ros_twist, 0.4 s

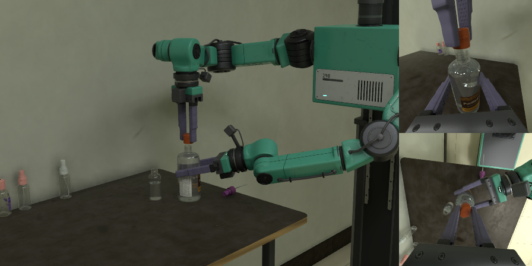R 433 -309 178, 0 0 -100, -2 100 0, 26. L 440 -321 84, 50 -83 -24, -86 -51 0, 60. Camera 1397 722 523, -68 -70 -23, -71 70 -2

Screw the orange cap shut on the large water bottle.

right_twist: {linear: {x: 0.003, y: -0.003, z: -0.017}, angular: {x: -0.01, y: -0.01, z: -0.01}}
right_gripper: {position: 0.019}
left_twist: {linear: {x: 0.000, y: 0.000, z: 0.000}, angular: {x: 0.00, y: 0.00, z: 0.00}}
left_gripper: {position: 0.053}
